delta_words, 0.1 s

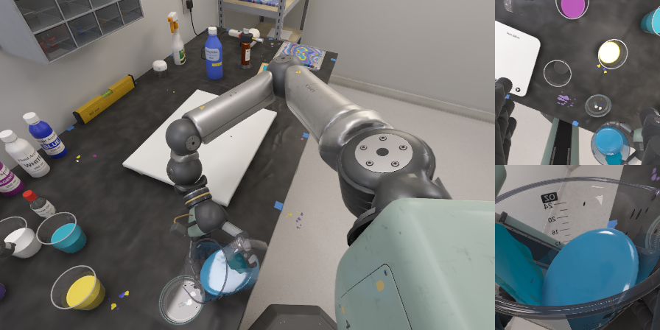R -12 535 172, 46 45 -76, -76 64 -7, 90, tips 0 -56 145, 23 54 146, 0 52 146, -23 50 146. L -283 303 40, 0 100 0, 2 0 100, 126, tips 0 76 145, 23 -74 147, 0 -74 147, -23 -74 147. Camera 627, 4 76 65, 100 -5 0

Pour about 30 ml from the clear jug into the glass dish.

R down 3 near 2 tipaway 1 tipright 3 close 15t500509501i500496500m500493500r500494500 L right 0 tipaway 0
